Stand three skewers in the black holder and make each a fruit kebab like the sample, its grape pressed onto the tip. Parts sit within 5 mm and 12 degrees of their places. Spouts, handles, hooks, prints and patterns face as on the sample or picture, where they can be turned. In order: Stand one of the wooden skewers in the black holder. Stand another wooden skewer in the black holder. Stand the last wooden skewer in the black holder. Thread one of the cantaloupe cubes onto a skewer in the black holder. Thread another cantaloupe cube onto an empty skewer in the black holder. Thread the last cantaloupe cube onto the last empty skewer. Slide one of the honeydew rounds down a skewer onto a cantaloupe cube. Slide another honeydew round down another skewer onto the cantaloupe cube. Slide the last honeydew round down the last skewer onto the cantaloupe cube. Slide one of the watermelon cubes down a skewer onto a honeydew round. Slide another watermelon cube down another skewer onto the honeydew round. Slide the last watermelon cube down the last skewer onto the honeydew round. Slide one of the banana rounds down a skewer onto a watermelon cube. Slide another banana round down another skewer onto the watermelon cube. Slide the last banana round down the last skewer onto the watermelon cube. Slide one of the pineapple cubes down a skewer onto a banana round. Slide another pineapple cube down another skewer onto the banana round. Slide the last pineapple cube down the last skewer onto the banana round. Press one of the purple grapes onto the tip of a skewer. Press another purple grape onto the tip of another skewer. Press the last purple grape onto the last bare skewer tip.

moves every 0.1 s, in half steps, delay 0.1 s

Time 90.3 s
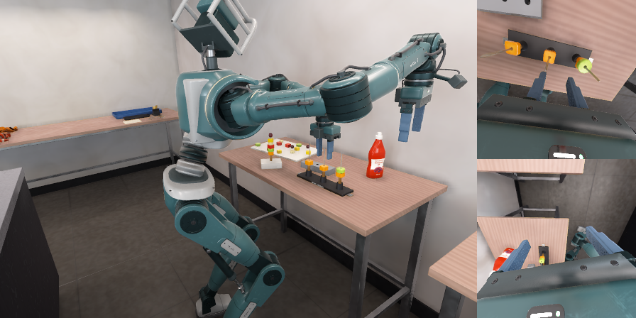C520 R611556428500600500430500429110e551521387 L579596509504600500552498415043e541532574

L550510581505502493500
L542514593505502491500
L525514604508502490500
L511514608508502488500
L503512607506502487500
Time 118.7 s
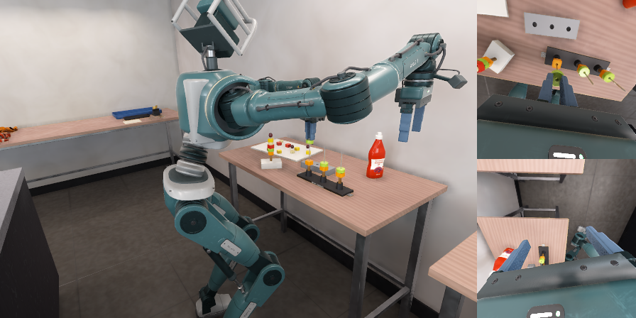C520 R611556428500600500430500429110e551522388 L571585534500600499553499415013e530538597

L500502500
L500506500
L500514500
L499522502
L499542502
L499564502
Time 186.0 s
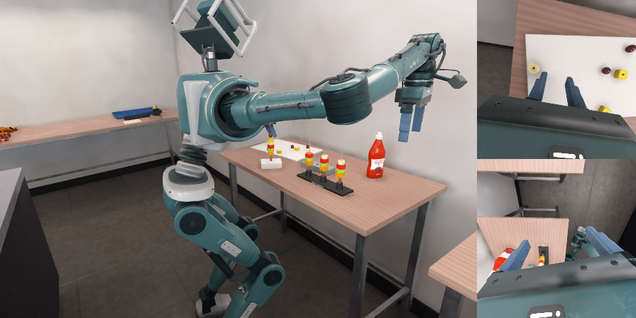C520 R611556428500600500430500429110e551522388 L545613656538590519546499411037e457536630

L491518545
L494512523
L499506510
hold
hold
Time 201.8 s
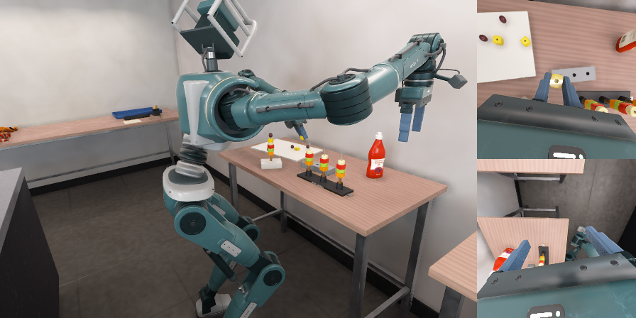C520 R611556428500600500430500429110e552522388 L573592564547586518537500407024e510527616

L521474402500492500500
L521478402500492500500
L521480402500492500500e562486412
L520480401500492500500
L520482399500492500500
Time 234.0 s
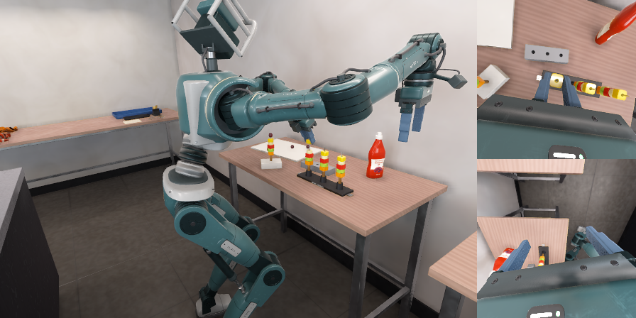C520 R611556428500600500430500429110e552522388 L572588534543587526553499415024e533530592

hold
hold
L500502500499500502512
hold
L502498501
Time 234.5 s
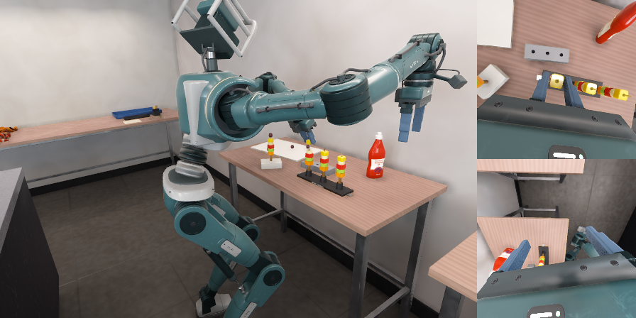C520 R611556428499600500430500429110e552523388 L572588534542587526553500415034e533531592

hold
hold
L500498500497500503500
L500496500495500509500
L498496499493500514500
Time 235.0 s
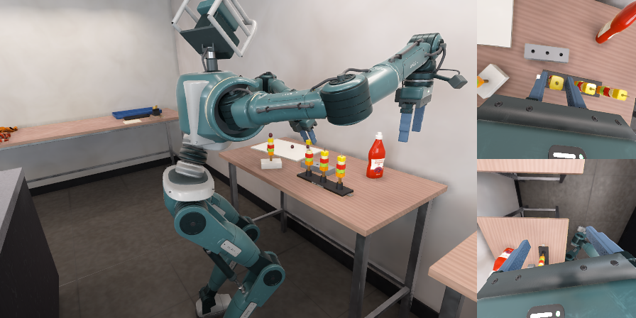C520 R611556428500600500430500429110e552522388 L572588534541588524553499415036e533531593

L498494499490500518500
L500492500487500519500
L500494500487500519500
L500494500489500519500
L500494500489500519500
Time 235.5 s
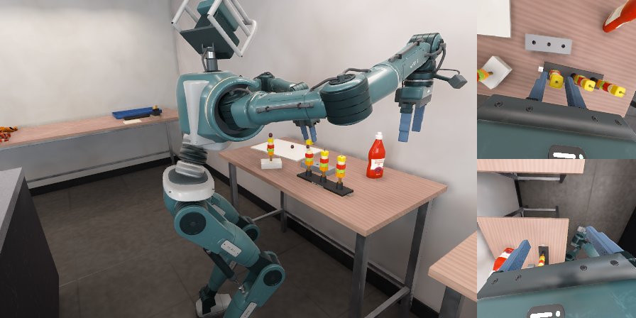C520 R611556428500600500430500429110e552522388 L572586533525596514553499415036e531531595

L498494499489500519500
L498496499487500519500
L500498500487500519500
L500498500490500518500
L500498500492500516500
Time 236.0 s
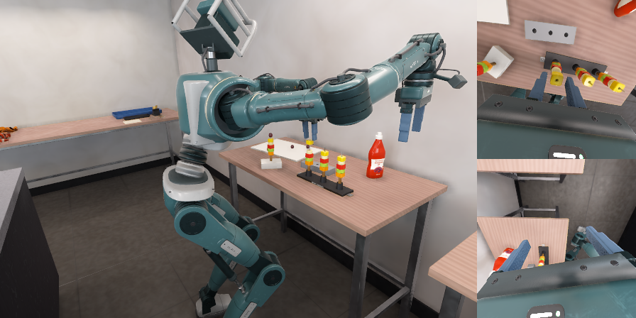C520 R611556428500600500430500429110e552522388 L572585533507600503553499415036e530533597

L499500497494500511500
L498500499496500505500
L500500500
hold
hold
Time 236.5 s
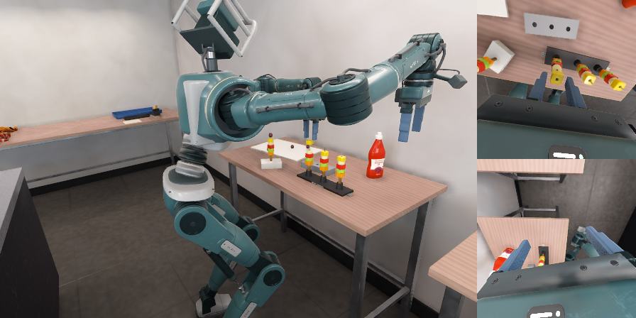C520 R611556428500600500430500429110e552522388 L571584533500600499553499415036e530534597

hold
L500500500500500500477
hold
hold
hold
hold
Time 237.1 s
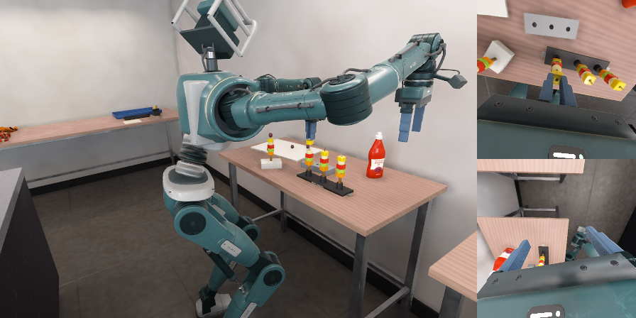C520 R611556428500600500430500429110e552522388 L571584533500600499553499415013e530534597

hold
L500502500
L500504500
L500510500
L499514502
L499522502
L500536500
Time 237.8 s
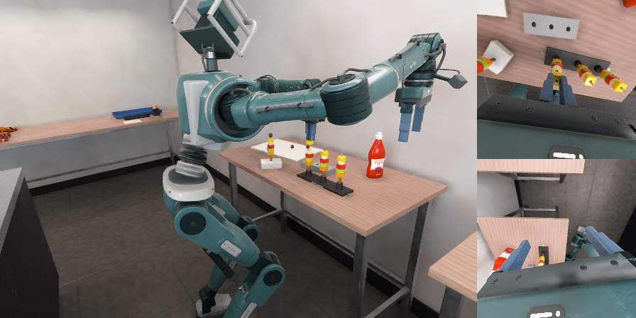C520 R611556428500600500430500429110e552522388 L571586533500600499553499415013e530535597

L500540500
L497538501
L499530502
L499522502
L499516502
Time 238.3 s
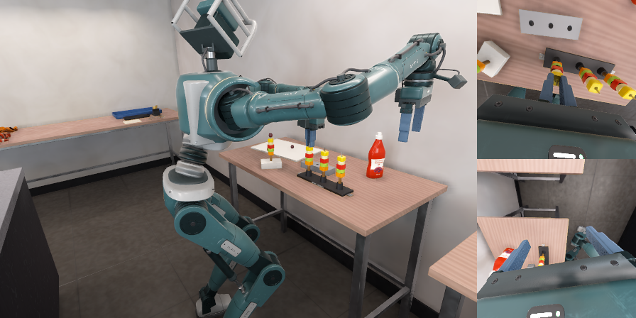C520 R611556428500600500430500429110e552522388 L571593533501600499553498415013e530539597

hold
hold
L500504500
L498496499
L496492499
L491490495
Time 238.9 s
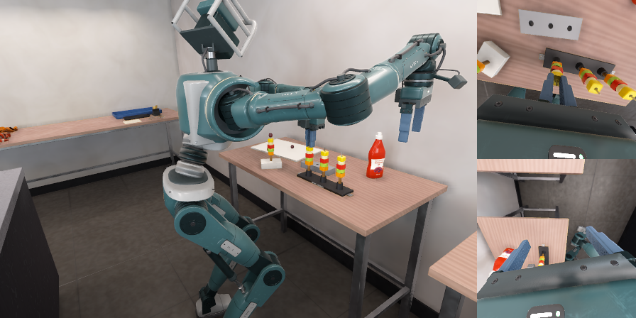C520 R611556428499600500430500429110e552523388 L571593533500600499553499415013e530539597

L481486489
L472480484e499484502
L467478493e495482509
L465480509
L472488539503500499500
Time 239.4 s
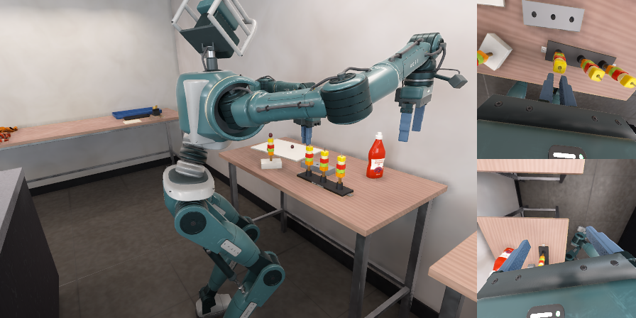C520 R611556428500600500430500429110e552522388 L566588531501600499553499415013e530536597

L483496566504502495518
L498508586505502491500
L513520596506502489500
L524526595508502488500
L530528595509502486500
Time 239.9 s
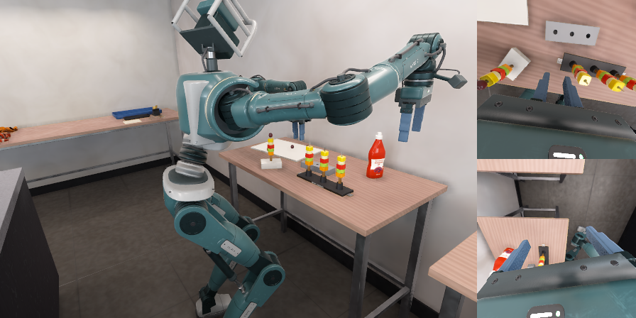C520 R611556428500600500430500429110e552522388 L563589549507600503552499414031e518535611

L533530594509502486500
L536532593509502486500
L539532590510504484500
L539532590508504482500
L539532590508502482500
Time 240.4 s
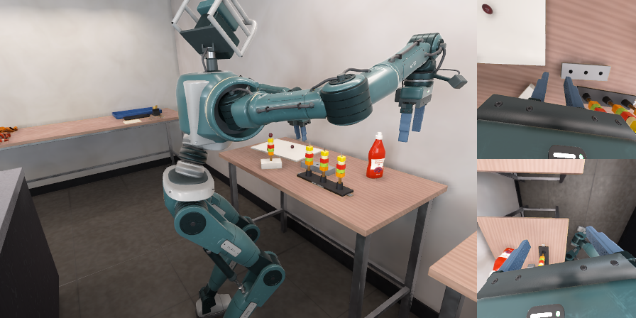C520 R611556428500600500430500429110e552522388 L572597575520597511549499413031e505539620

L537532589510502484500e472506514
L538532587510502484500e475504512
L539532590508502484500
L539532590507502486500
L537532589506502487500
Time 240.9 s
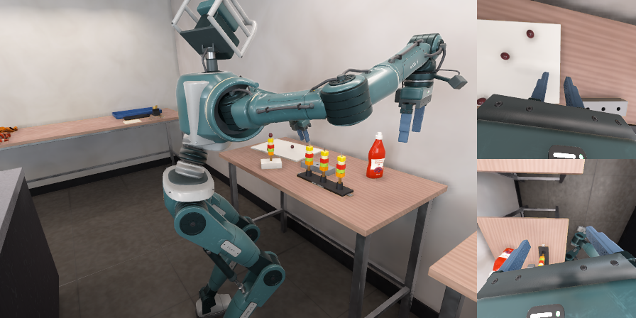C520 R611556428499600500430500429110e552523388 L582606600535592518547499412031e497542624

L536534586506502487500
L535534582506502489500
L530530567503502492500
L523524550
L514516528501500498500
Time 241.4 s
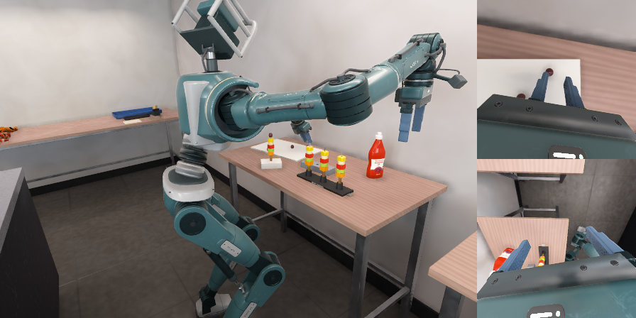C520 R611556428500600500430500429110e552523388 L591615624544587522546499411031e496546623

L507508511
L501502504
hold
L500500500
hold
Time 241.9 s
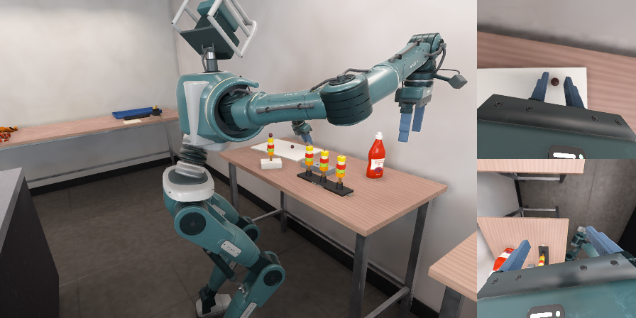C520 R611556428500600500430500429110e552523388 L593618628545586522546499411031e497547623

hold
L501506498
L499512497
L498522499
L500528500
L500524500
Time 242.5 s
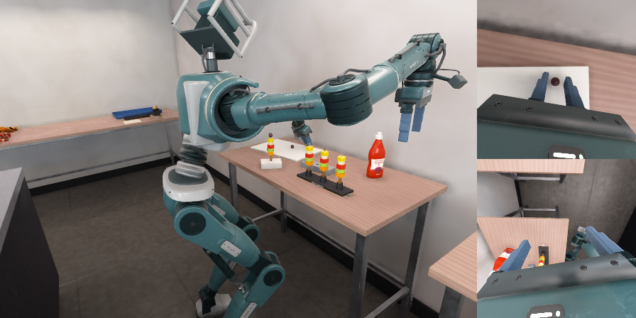C520 R611556428500600500430500429110e552523388 L593621628545586522546499411031e497549622

L500514500
hold
hold
L500500500500500500497
L500500500500500500496
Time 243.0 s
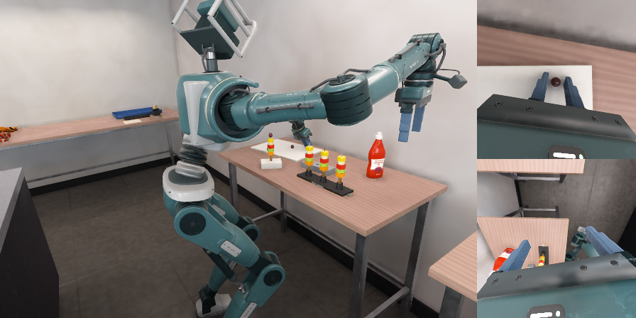C520 R611556428500600500430500429110e552523388 L593624628545586522546499411031e498550622

hold
L500500500500500500497
hold
L500500500500500500497
hold
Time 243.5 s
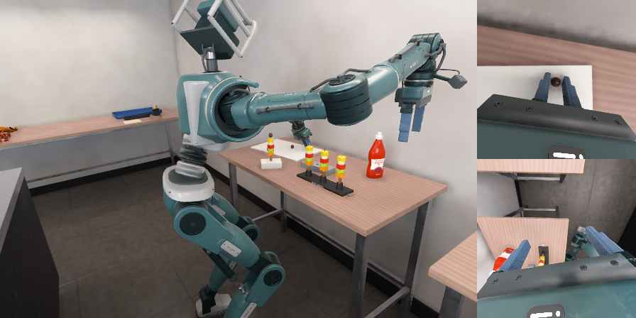C520 R611556428500600500430500429110e552523388 L593624628545586522546499411021e498550622

L500500500500500500497
hold
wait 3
L500496500
L500490500
L501482496e497484503
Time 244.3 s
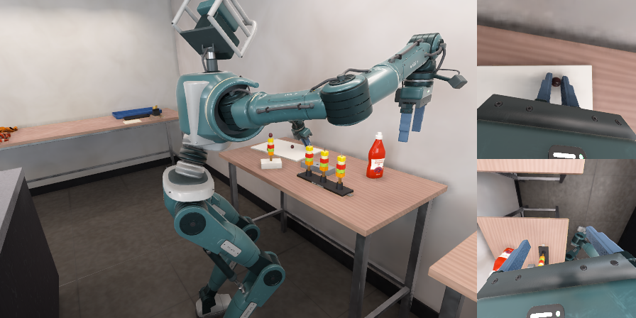C520 R611556428499600500430500429110e552523388 L593624628545586522546499411019e498550622

L499476489
L500474470
L501476449
L504472427
L504468410500498500500
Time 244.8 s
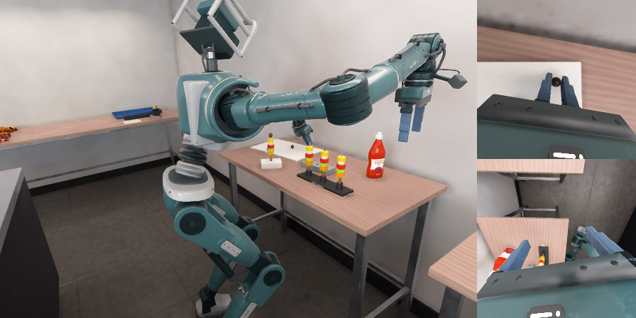C520 R611556428500600500430500429110e552523388 L593618621545586522546499411019e498547622

L502468403
L502470401500498500500
L502470401e539488480
L503470399500498500500
L501470401
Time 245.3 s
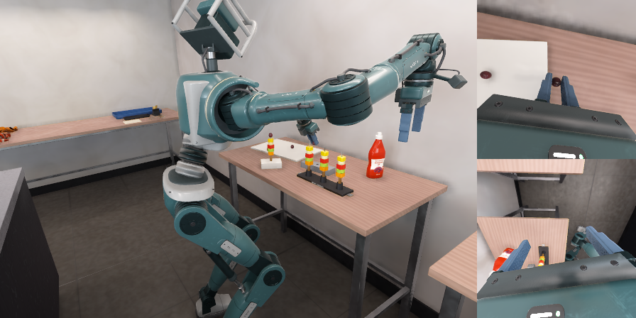C520 R611556428499600500430500429110e552523388 L594609595545586523547499412019e506545619

L501472401
L502472401500498500500
L503472399
L502470401500498500500e554486449
L502472403
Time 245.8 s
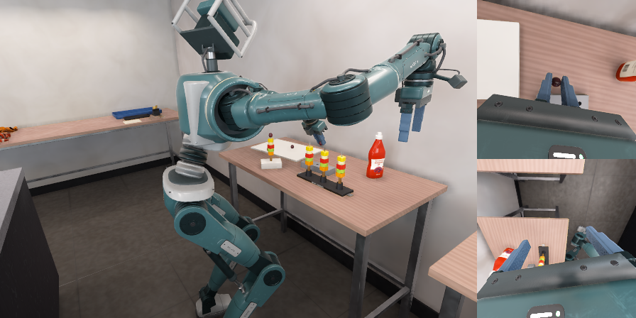C520 R611556428499600500430500429110e552523388 L595601567544586524548499413019e519544608

L501474405499498502500
L500474407
L497472406498498499500
L494472403
L490474401500498500500
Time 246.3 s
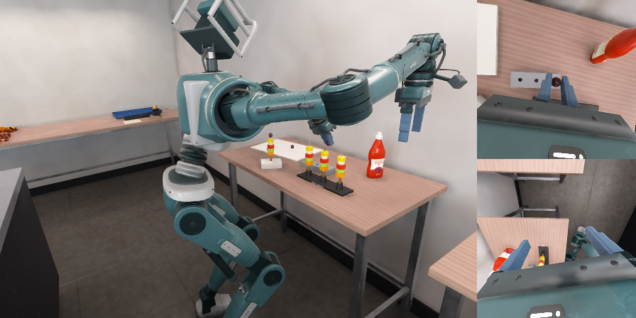C520 R611556428499600500430500429110e552523388 L595593540543587524550499414019e533541592

L485474402
L482474400500498500500
L479474402500498500500
L476476405
L474480410
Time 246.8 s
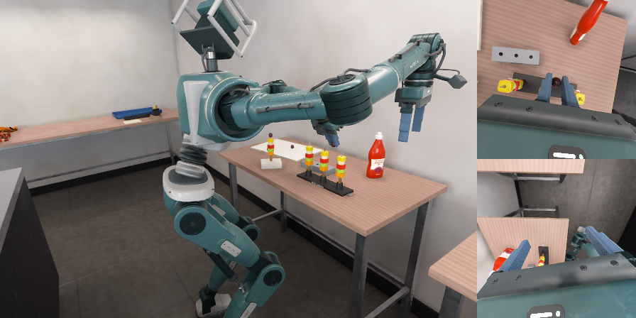C520 R611556428499600500430500429110e552523388 L591586513543587525552499415019e542539570

L479486425
L486490442500498500500
L493494464
L498498482
L499500496
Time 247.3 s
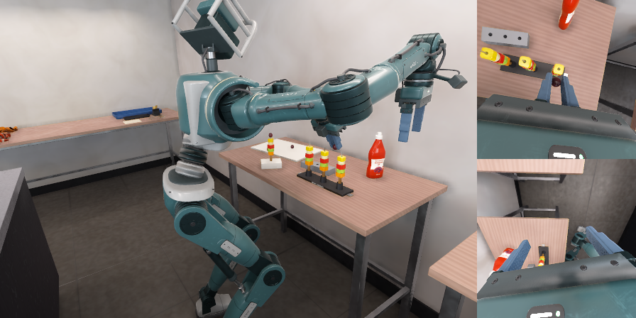C520 R611556428500600500430500429110e552523388 L586582494542587526553500415019e544537553

hold
L500500500
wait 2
L504500501
L509500505
L523502514
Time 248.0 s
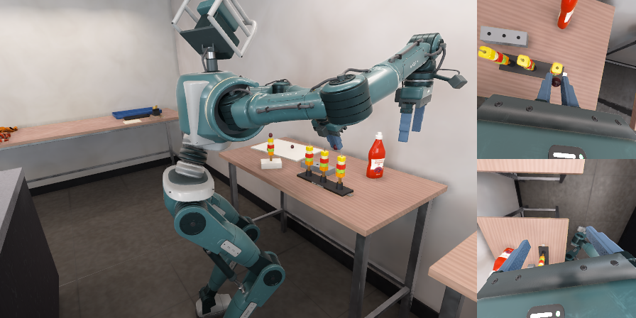C520 R611556428500600500430500429110e552523388 L586582494542587526553500415019e544537552

L533504520
L531508519
L523512514
L512514508
L504516501500500500497
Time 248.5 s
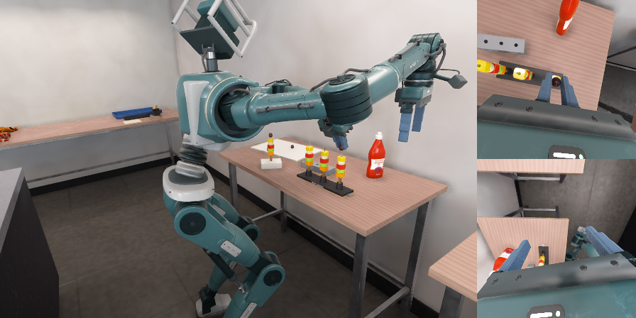C520 R611556428500600500430500429110e552523388 L593584498542587526553500415018e544538554

L501518498500500500509
L500518500
L500516500500500500497
L500510500500500500509
L498506499500500500509
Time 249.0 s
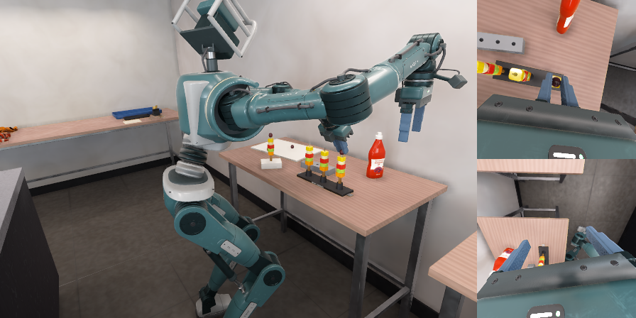C520 R611556428500600500430500429110e552523388 L594589498542587526553499415017e544540554

hold
hold
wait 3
L500502500499500502513
L500500500
L500498500500500500500
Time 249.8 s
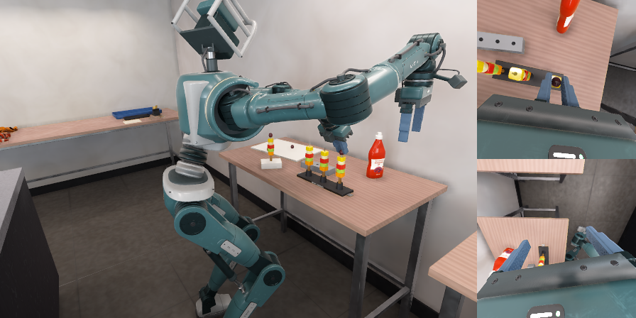C520 R611556428500600500430500429110e552523388 L593589498542587525553499415024e544540554

hold
L500498500
L500498500497500503500
L499494497495500509500
L498492499491500514500
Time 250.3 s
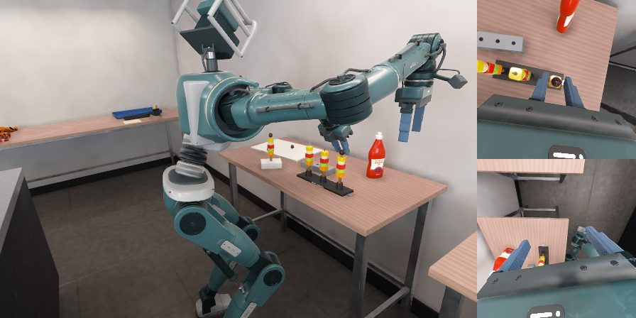C520 R611556428500600500430500429110e552523388 L593588498541588525553499415031e544540555

L498490499490500518500
L498490499489500519500
L497490497489500519500
L496490499489500519500
L498490499487500519500
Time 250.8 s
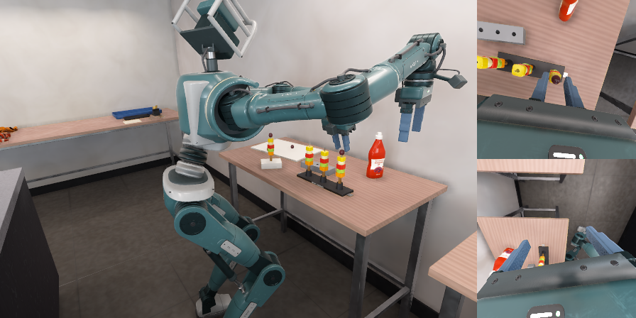C520 R611556428500600500430500429110e552523388 L593586498527595516553499415031e544540555

L498492499487500519500
L498496499489500519500
L496500499490500516500
L498500499494500511500
L500500500498500506500
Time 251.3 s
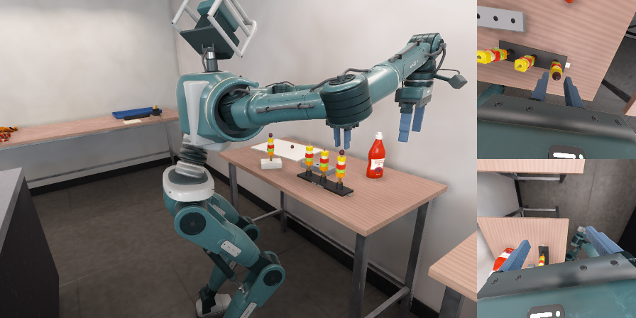C520 R611556428500600500430500429110e552523388 L592584497510599505553499415031e544540555

hold
hold
hold
L500500500500500500470
hold
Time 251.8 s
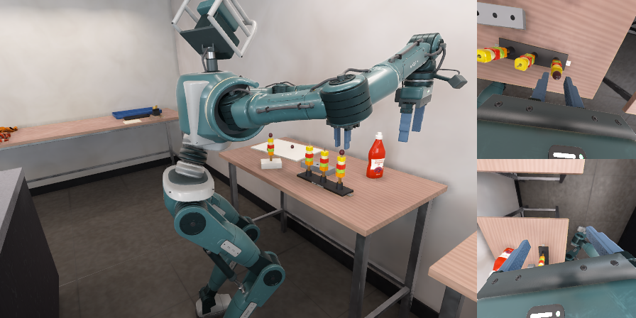C520 R611556428500600500430500429110e552523388 L592584497507600504553499415029e544540555

hold
hold
hold
hold
L500502500
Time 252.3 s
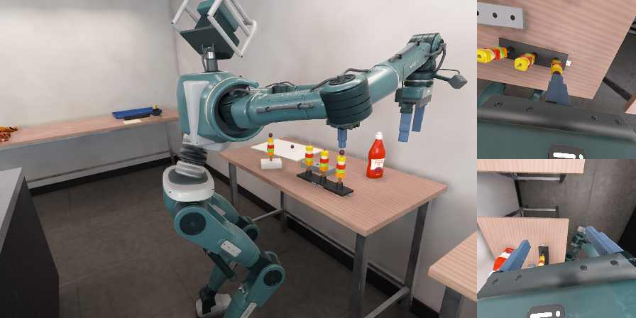C520 R611556428500600500430500429110e552523388 L592584497507600504553499415000e544540555

L500504500
L500508500
L499512502
L499516502
L497520501
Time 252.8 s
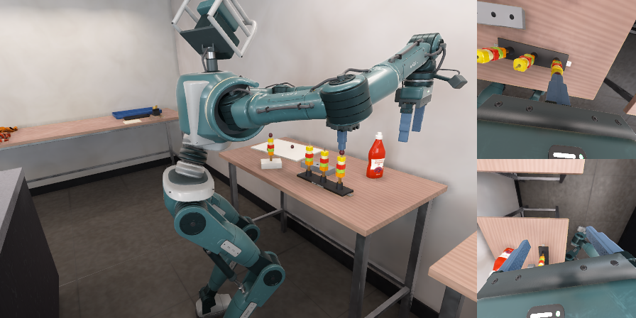C520 R611556428500600500430500429110e552523388 L592586498507600504553499415000e544541555

L497530503
L498540506
L498546506
L497550508
L497552508
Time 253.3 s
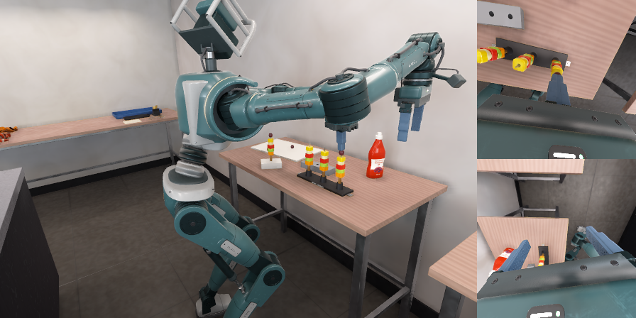C520 R610556428500600500430500429110e552523388 L591586497509600503552497415000e543542556

hold
L500552506
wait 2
L500538506
L502524505
L504510501
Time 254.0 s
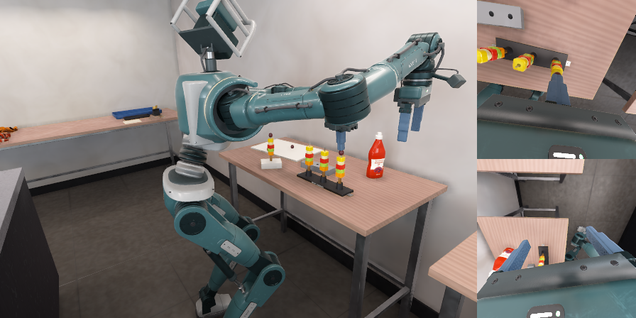C520 R610556428500600500430500429110e552523388 L591586497509600503552497415000e543542556

L503498499
L503490499
L501484503
L497478514
L496474530
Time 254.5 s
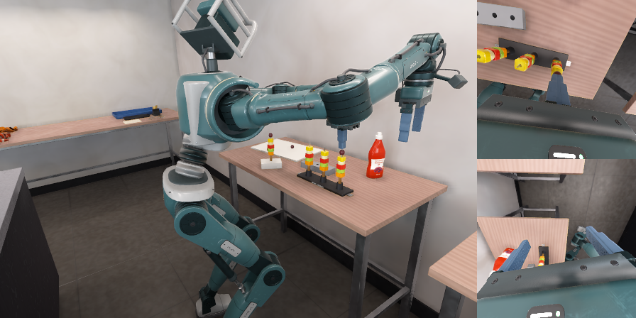C520 R611556428500600500430500429110e552523388 L592584498507600504553499415000e544540555

L493480557501500498500
L488494583501502496530
L485506598502502494500
L485516603504502495500
L485522605504502495500
